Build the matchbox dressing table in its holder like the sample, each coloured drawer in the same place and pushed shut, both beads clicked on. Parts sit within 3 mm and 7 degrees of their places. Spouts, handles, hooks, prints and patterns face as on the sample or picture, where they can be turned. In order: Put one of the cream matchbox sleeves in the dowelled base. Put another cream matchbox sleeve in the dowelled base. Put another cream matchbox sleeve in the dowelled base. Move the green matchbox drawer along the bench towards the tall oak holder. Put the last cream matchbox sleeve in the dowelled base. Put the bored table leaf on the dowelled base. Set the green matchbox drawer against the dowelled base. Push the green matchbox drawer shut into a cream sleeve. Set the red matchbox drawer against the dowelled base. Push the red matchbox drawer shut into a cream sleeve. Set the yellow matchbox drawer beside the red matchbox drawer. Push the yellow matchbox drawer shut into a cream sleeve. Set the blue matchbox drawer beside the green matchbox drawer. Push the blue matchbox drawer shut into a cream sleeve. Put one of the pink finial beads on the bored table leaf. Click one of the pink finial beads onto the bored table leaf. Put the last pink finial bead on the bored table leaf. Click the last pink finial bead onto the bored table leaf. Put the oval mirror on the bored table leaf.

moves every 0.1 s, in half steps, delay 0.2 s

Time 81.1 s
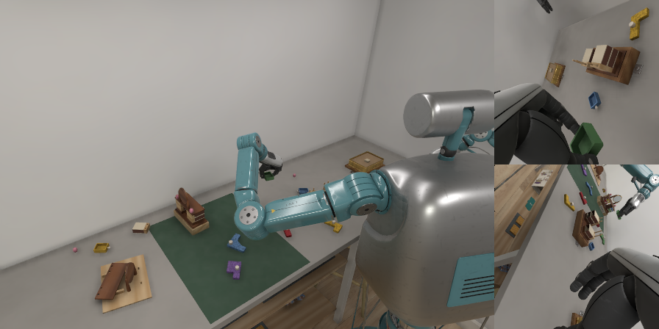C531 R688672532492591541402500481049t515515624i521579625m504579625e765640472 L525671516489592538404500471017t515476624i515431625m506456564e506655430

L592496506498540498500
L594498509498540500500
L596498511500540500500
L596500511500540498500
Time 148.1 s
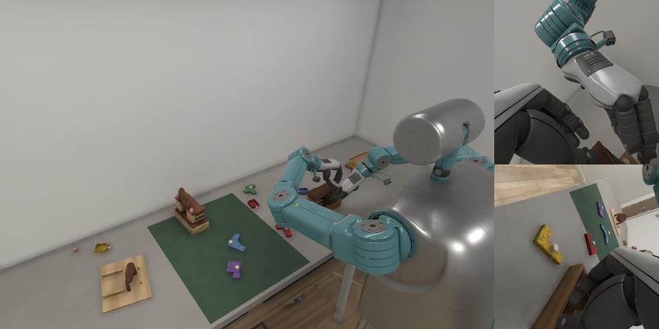C531 R595695511477592532418500442010t516529624i516563625m507543569e695642516 L590681520534593516416537460013t516470625i521442626m504442625e529649438

hold
Rm499500502 Lt500499500
Rm499500502 L500498500
L500486500
L500474500
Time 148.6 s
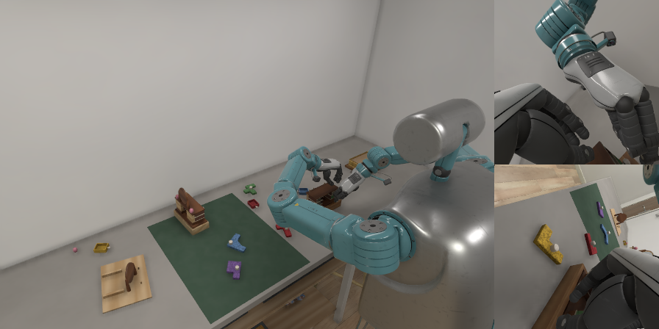C531 R595696511477592532418500442011t515529625i515565625m507543572e695642516 L590681520534593516416537461009t515465625i521442626m504442625e529649438

Rm500501501 L500470500
L500474500
L500484500
L500494500
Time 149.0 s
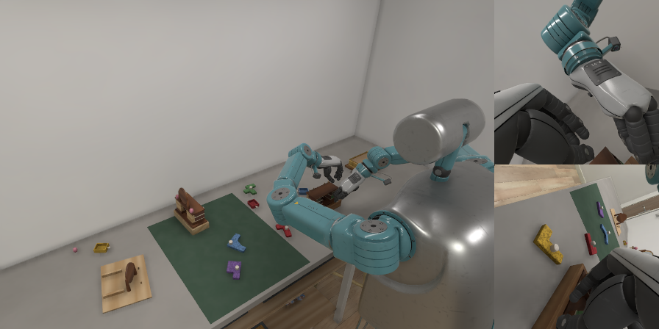C531 R595696511477592532418500442011t515529625i515565625m506543574e695642516 L590677520534593516416537460008t515465625i521442626m504442625e529647439

hold
hold
Lt500501500i500498500m500501500
Lt500511502i500486503m501507494
Lt499528502i497470502m501517476
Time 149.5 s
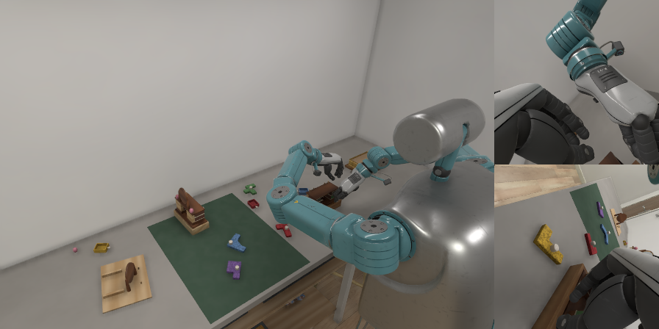C531 R595696511477592532418500442011t515529625i515565625m506544574e695642516 L590675520534593516416537461008t515465625i521442626m504442625e529646439

Lt500537500i496466500m502515460
Lt500537497i495468496m501507458
Lt501524496i496478495m501500474
Lt501514497i498488497
